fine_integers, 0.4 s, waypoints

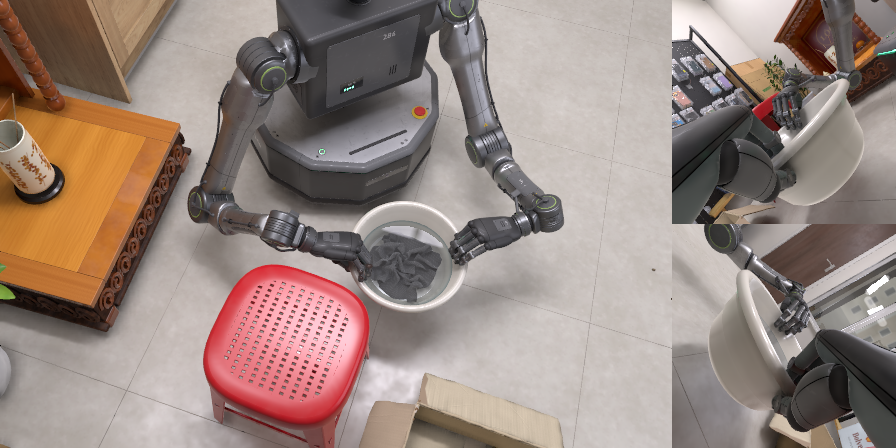R 541 -233 245, 51 22 -83, 24 89 38, 0, tips 19 47 146, 25 62 149, 4 64 149, -14 69 145, -33 64 130. L 608 24 245, -1 -63 -78, 21 76 -62, 0, tips 19 -49 147, 27 -64 149, 5 -66 149, -15 -73 144, -32 -80 129. Camera 1066 -604 1685, -41 23 -88, 45 89 3
54082,-23255,24544,4642,25806,4361,0,1857,4749,14629,2508,6155,14927,445,6357,14932,-1422,6880,14452,-3313,6381,12993,60842,2412,24496,3176,28831,-10268,0,1883,-4913,14739,2675,-6371,14932,546,-6611,14876,-1453,-7315,14445,-3172,-8013,12940

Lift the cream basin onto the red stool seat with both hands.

54030,-25188,41774,4376,25884,4197,35,2064,8046,13028,2322,3877,13844,553,5081,14267,-1364,6186,14161,-3058,6243,12943,59921,909,42158,2663,28615,-10450,0,2312,-8627,12762,2298,-4163,13875,555,-5627,14336,-1424,-6837,14255,-3134,-7884,12926
